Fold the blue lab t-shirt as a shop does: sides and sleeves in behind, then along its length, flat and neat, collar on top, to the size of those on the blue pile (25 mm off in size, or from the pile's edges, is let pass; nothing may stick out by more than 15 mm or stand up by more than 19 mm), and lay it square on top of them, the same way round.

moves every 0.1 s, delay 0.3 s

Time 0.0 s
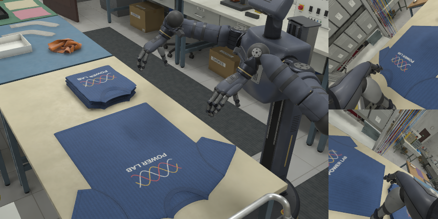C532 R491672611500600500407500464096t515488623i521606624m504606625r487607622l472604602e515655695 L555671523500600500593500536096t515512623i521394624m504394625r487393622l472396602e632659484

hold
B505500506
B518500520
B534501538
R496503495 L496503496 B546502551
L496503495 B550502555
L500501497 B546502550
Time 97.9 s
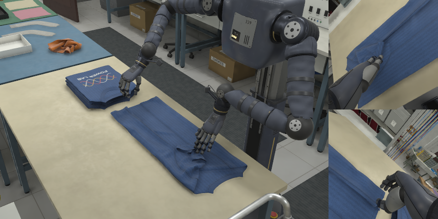C532 R464714623493599493426490434031t515524624i521569626m504570625r488570622l472571609e511636713 L557731560534591523576459551029t555396574i527357597m505347602r482355597l460377585e618678504

L503501502499501501500
L506503504498501502500
L509504506498500503500
L512505507498500503500
L513506508498500503500
L513505509497500504500
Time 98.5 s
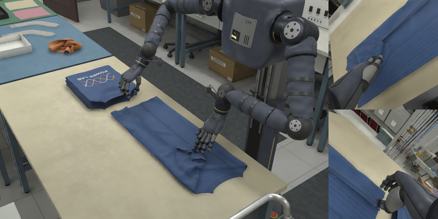C532 R464714623493599493426490434031t515524624i521569626m504570625r488570622l472571609e511636713 L558732561533592521577461551029t555396574i527357597m505347602r482355597l460377585e619679505

L513504509497500504500e508502503
L514504509498500503500
L513503508498500503500
L514502508498500502500
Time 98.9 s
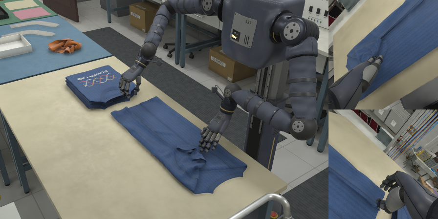C532 R465714623493599493426490434031t515524624i521569626m504570625r488570622l472571609e511636713 L563734564528594518579467552029t555396574i527357597m505347602r482355597l460377585e623680507

L514502509498500502500
L514502508499500502500
L511501507499500502500
L508501505
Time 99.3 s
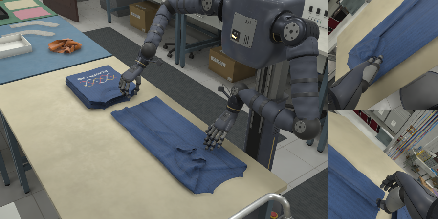C532 R464714623493599493426490434031t515524624i521569626m504570625r488570622l472571609e511636713 L569735567523596515580472553029t555396574i527357597m505347602r482355597l460377585e627681508

L504501503500500501500
hold
hold
hold
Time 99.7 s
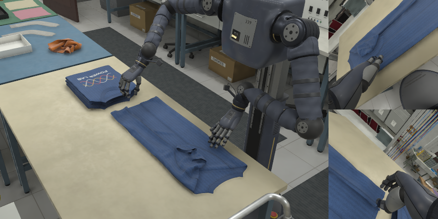C532 R465714623493599493426490434031t515524624i521569626m504570625r488570622l472571609e511636713 L574736570521597513581475553029t555396574i527357597m505347602r482355597l460377585e630682510

L496496497498500502500
L492491495497500504500
L486487492496500506500e492499496
L482486489494500508500e490498496
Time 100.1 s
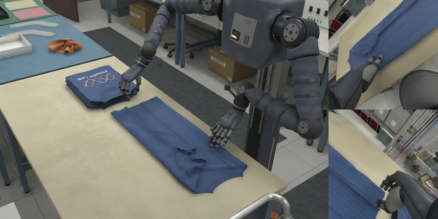C532 R464714623493599493426490434031t515524624i521569626m504570625r488570622l472571609e511636713 L574736570520597513581476553029t555396574i527357597m505347602r482355597l460377585e631682510

L479488488493500510500e491498497
L478491488493500511500
L477496487493500510500
L477500486494500509500
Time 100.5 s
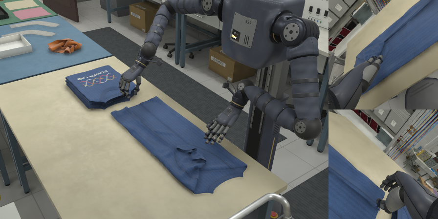C532 R464714623493599493426490434031t515524624i521569626m504570625r488570622l472571609e511636713 L567730566510599506583489555029t555396574i527357597m505347602r482355597l460377585e628682509

L477504485495500508500
L477506485495500508500e492498496
L477508486495500508500e491498497
L478510486495500508500e493499499
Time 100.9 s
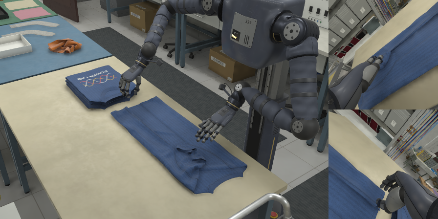C532 R464714623493599493426490434031t515524624i521569626m504570625r488570622l472571609e511636713 L556729560495600496583506555029t555396574i527357597m505347602r482355597l460377585e625681508

L480512487495500508500e495500501
L481514488495500508500e495502503
L483518490494500508500e496503505
L487523492494500508500e496505507
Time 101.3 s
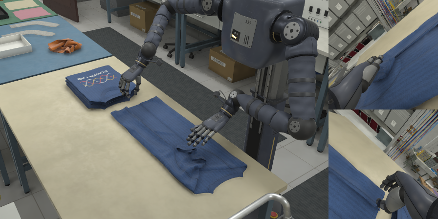C532 R464714623493599493426490434031t515524624i521569626m504570625r488570622l472571609e511636713 L546733554484598489582520554029t555396574i527357597m505347602r482355597l460377585e622681507

L492527494496500507500
L495527496497500506500
L498522498498500504500
L499516500498500502500
